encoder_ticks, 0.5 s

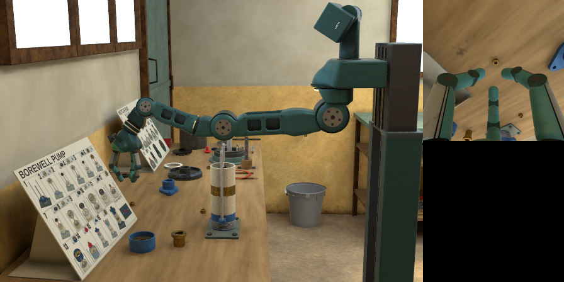R joints 3 78 32 15 -73 157, 746 -2 102, 0 0 -100, -94 -35 0, 31, tips 0 -24 153, 21 12 153, -20 12 153. Torso joints 456. Base. Camera 335 1666 565, 8 -98 -20, -100 -7 -2
2077,2938,2413,2223,1218,3836,31,0,-24,153,21,12,153,-20,12,153,456,0,0,2048

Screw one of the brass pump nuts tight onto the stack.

2078,2936,2418,2223,1214,3837,32,0,-24,153,21,12,153,-21,12,153,439,0,0,2048
